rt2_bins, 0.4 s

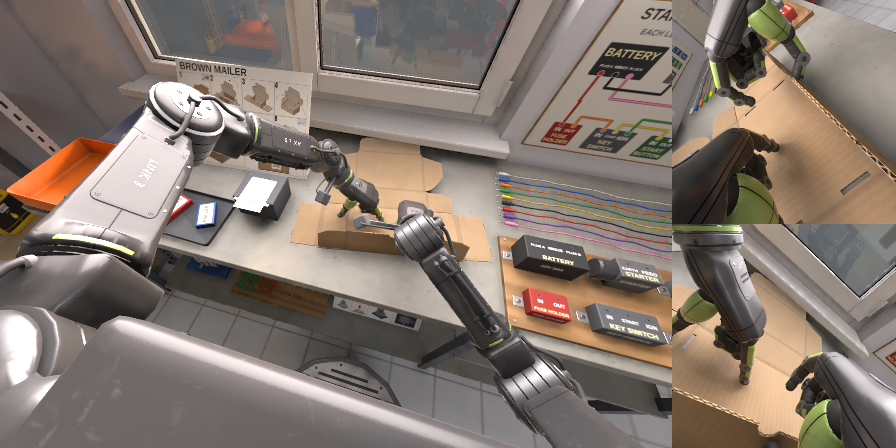R 487 -36 59, 17 -1 -99, 99 0 17, 39, tips 15 11 117, 15 86 119, 6 44 74, -10 40 66, -22 39 59. L 531 73 12, 1 1 -100, -10 100 0, 75, tips 11 12 123, 17 -110 122, 6 -44 74, -10 -40 66, -22 -39 60. Base. Head 16 54. Camera 91 20 594, 56 16 -81, 28 -96 0

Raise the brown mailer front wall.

0 136 128 119 127 136 128 150 129 126 128 128 128 128 128 128 128 128 128 128 128 128 128 128 128 128 128 128 128 97 131 128 128 127 131 128 128 128 128 128 128 128 128 128 128 128 128 128 128 128
